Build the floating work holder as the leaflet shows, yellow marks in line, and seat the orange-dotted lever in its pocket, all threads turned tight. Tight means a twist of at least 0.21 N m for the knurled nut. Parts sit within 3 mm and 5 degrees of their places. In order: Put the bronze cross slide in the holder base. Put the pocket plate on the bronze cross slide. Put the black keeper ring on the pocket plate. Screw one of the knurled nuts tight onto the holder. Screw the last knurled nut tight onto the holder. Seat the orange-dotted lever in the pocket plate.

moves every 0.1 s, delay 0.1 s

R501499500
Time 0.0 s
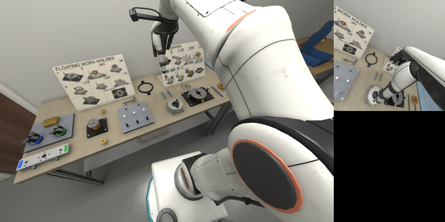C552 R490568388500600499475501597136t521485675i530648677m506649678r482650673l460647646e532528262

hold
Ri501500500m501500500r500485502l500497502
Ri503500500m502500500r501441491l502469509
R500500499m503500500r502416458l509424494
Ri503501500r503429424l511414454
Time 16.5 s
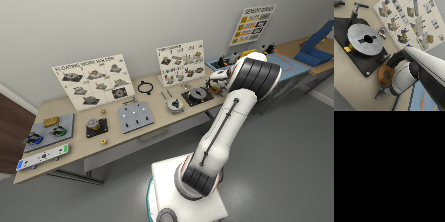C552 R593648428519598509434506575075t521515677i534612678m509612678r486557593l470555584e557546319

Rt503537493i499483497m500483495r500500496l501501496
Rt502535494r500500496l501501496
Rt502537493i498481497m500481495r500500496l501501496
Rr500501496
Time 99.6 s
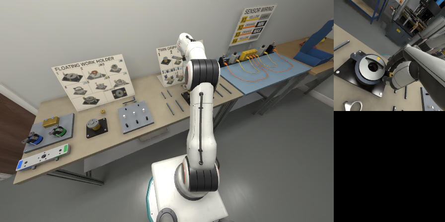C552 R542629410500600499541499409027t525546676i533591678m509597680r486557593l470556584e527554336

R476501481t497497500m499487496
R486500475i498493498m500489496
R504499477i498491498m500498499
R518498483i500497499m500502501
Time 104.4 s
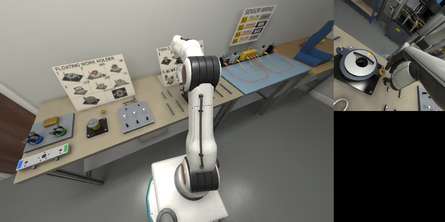C552 R535630401501600501541500409026t522542677i534591678m509588677r486557593l470556584e524547328

R529499506i501501501
R524499517t509506500
R517499524t517508500
R501502513499497499500t520512500
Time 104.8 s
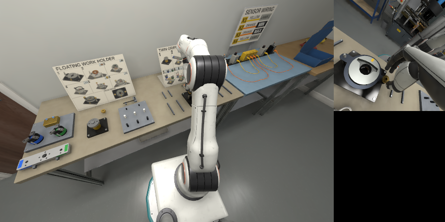C552 R542629401499600500541501409035t504535676i534591678m509591678r486557593l470556584e528548329

R484502498500492499500t506505499
R483500492501490499500t499500500
R491503495501491500500t496498500
R497505498500494500500t495499500
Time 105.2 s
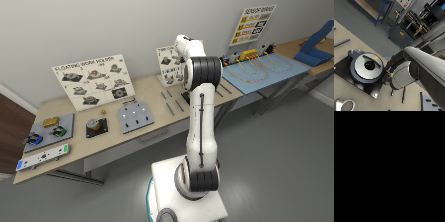C552 R540630405500600500550500413027t526542677i534591679m509591678r486557593l470556584e525548330

R499503498500496500500t495501500
R500501499
R501500499500499500500
hold
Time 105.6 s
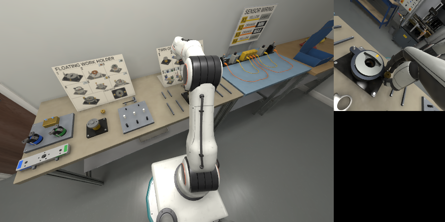C552 R539631405500600500555500417029t520541677i534591679m509591678r486557593l470556584e524547329

R500499499
Rt501502499i500496499m500498500
Ri500493499m500496500
Rt501501500
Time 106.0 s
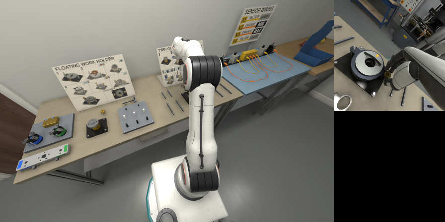C552 R539631405500600500556500417027t520541677i534589678m509590678r486557593l470556584e524547329

Rt501500500i500496500m500495500
Ri500496500m500496500
Ri500496500m500495500
Ri499500500m500495500
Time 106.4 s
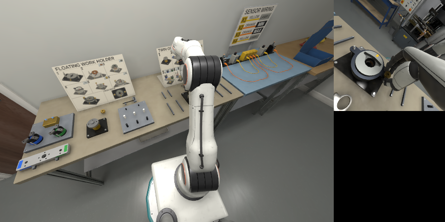C552 R539631405500600500556500417022t521541677i534583678m509584678r486557593l470556584e524547329

Rt501502500i499500500m499500500
Rt502513497i499494498m500496498r500500499l501500499
Rt503524493i498488496m499491495r500500496l501501496
Rt503525493i498488496m500489495
Rt502524493i497488496r500500496l501501496
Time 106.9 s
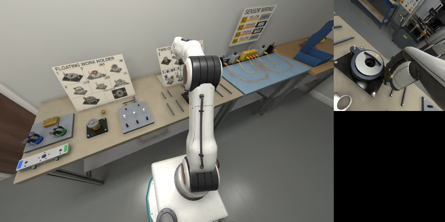C552 R539632405500600500556500417018t521543676i534582678m509582677r486557591l470556582e524547329

R501499499500501500500r500500496l501501497
R501499499500507500500r500500496l501501497
R501499499500514500500i498488496r500501496l500501497
R501499499500518500500t503526492i498487496m499488495r500501496l500500497
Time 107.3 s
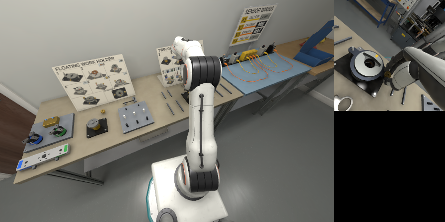C552 R539631405500600500550500413018t520543676i533582678m509583677r486557586l470558578e525548330

R501499498500519500500t505527491i498487495m499487494r499501496l500500497
R501499498500519501500t507531490i497486495m499485493r499501496l500501497
R501499498500519501500t509534488i497486494m499483492
R501499498500519501500t511534488r500502498l500501498
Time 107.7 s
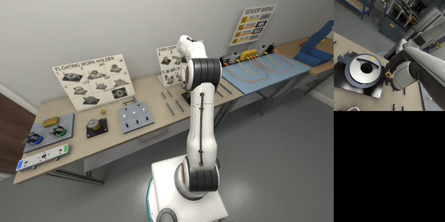C552 R540631405500600499524499403017t515544676i534580677m509583678r486558581l469558574e527552334

R501499498501519500500
R501499498501519500500t513534488r500502499
R502499498500518500500
R502499498500515501500t515535488
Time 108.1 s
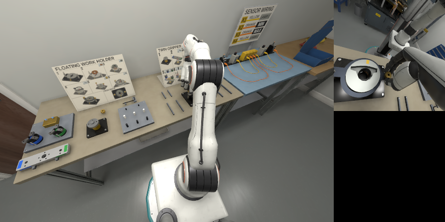C552 R540631404501600500497500400016t513544676i534579677m510583678r486560580l469559572e531554336

R501499498500510501500
R502499498500507500500t518535488m498482491r499501499
R500499499500500500500
Rt519535487
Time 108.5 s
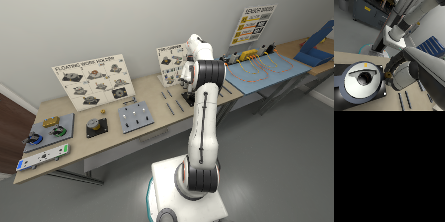C552 R540631404500600499485499401016t513544676i534578677m510583678r486561580l469559572e533555337

hold
hold
Rt519535487i496487495
Rt516530490i496489496m498484493
R501498498500498500500t507513497i498495498m499493497
